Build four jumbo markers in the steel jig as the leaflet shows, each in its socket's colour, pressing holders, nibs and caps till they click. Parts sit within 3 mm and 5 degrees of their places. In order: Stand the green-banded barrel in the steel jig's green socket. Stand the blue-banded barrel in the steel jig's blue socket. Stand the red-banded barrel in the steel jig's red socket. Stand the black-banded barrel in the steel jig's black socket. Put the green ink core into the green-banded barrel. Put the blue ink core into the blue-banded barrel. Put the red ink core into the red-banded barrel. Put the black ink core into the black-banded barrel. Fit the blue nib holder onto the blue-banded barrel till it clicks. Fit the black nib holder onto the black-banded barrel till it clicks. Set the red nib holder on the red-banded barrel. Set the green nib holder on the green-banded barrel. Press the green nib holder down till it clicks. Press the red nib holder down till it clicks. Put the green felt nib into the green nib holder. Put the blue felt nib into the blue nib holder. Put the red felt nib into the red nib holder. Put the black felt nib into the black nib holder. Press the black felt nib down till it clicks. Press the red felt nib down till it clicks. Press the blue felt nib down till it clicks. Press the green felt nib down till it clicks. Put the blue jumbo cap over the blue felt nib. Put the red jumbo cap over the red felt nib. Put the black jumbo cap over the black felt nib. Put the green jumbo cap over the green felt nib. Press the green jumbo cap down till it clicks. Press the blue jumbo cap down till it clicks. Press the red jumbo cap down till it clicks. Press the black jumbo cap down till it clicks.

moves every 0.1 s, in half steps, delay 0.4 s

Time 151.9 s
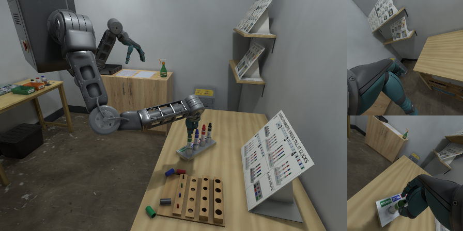C527 R522631464500600500515500599027t515526624i524568625m506568625r490540565e443582399 L443562561501600499425500434096t515512623i521394624m504394625r487393622e369586538

R573484561500478500500
R569502557500480500500
R547526541500484500500
R526542524500488500500
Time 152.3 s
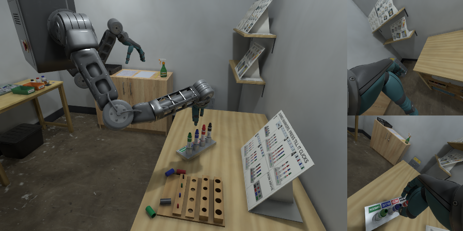C527 R533616474500600500502500600027t515526624i524568625m506568625r490540566e459577405 L443562561501600500425500434096t515512623i521394624m504394625r487393622e369586538

R508544508
R502530502
R500516500500500498500
hold
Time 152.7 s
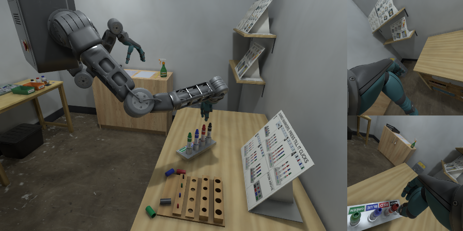C527 R543619482500600500491500600027t515526624i524568625m506568625r490540566e469573416 L443562561501600500425501434096t515512623i521394624m504394625r487393622e369586538

hold
hold
hold
R496510500
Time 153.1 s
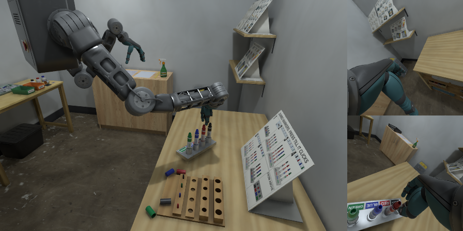C527 R544624483500600500489500599027t515526624i524568625m506568625r490540566e470573419 L443562561501600500425500434096t515512623i521394624m504394625r487393622e369586538

R494520500
R492530500
R496532500
R498526500
R500516500502500500500
